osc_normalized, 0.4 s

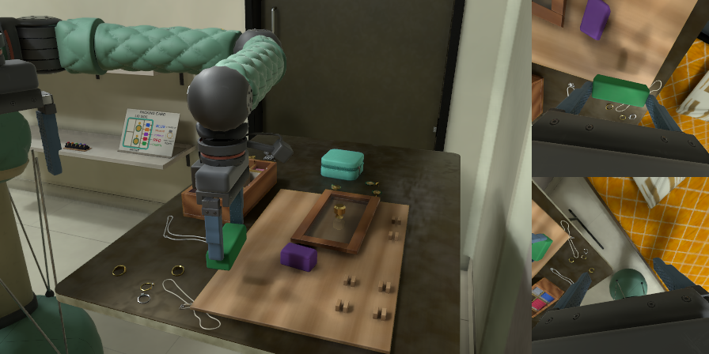R 773 -68 248, 0 0 -100, 0 -100 0, 110. L 831 203 91, 0 0 -100, 55 -84 0, 95. Camera 1320 -185 441, -66 64 -38, 70 72 -1

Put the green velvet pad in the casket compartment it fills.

[-0.004, 0.000, 0.002, 0.000, 0.000, -0.001, -1.00, -0.376, 0.412, 0.125, 0.006, 0.002, -0.080, -0.57]
